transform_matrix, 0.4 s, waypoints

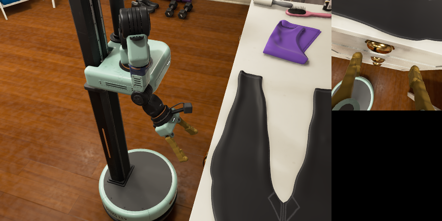R 304 -189 220, 64 -1 -77, -1 -100 0, 100. Camera 427 -748 932, -23 67 -70, 95 32 -1
matrix: 0.767 -0.014 0.641 0.304 -0.010 -1.000 -0.010 -0.189 0.641 0.001 -0.767 0.220; gripper: 0.100

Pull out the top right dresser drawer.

matrix: 0.880 0.002 0.475 0.347 0.002 -1.000 0.001 -0.164 0.475 0.000 -0.880 0.176
